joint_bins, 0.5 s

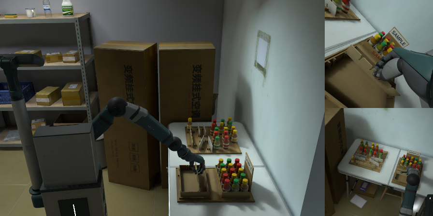R joints 93 36 99 4 0, 43 -635 82, -1 -7 -100, -5 -100 7, 0, tips 15 39 124, 21 52 124, 4 52 124. Torso joints 468. Base. Camera -1234 -302 1063, 91 -10 -41, -12 -99 -2

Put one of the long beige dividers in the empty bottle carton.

128 133 127 124 123 0 128 128 128 128 128 128 128 128 128 128 128 128 128
